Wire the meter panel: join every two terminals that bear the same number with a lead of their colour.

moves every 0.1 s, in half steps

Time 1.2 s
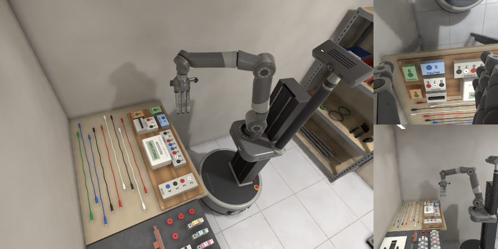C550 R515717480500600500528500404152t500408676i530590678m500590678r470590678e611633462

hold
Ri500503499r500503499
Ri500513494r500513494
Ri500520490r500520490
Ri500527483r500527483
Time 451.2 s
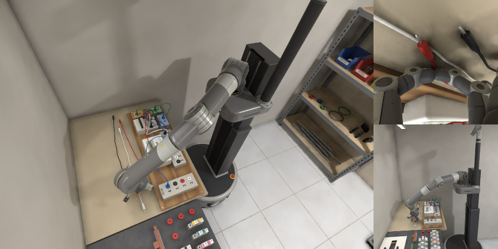C550 R471769369510591540409492541000t500488658i530618663m500506661r470603673e533652386

R506500501
R506492501
R504484501
R502478500
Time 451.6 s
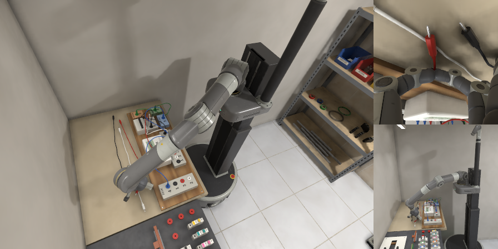C550 R472767368512591540409493541000t500488658i530610669m500506661r470603673e533650386

R502472502
R500470502t500506497i500498501m500488493
R500480500t500504498m500492495r500504497
Ri500498501
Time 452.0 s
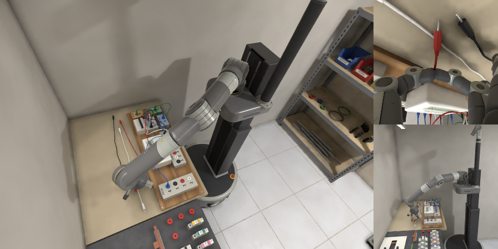C550 R472762369512591540409494541000t500487658i530607671m500506661r470602674e533646386

Ri500496502r500505497
Ri500496502
Ri500496502
Ri500496502
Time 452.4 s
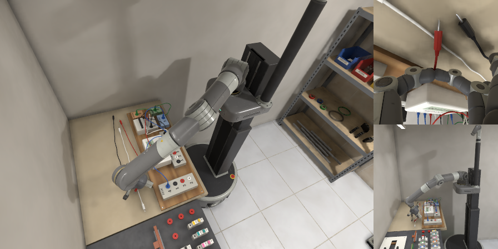C550 R472762369513591540409494541000t500487658i530602673m500506661r470607671e533646386

Ri500496502 B501500500
Ri500496502 B510500500
Ri500497501 B525500500
Ri500497501 B537500501
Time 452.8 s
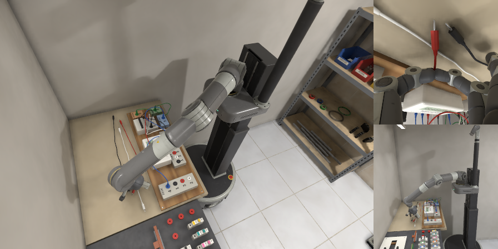C550 R466762366512591540409494541000t500487658i530597675m500506661r470607671e529646383

Ri500497501 B540500501
B533500500
B517500500
hold
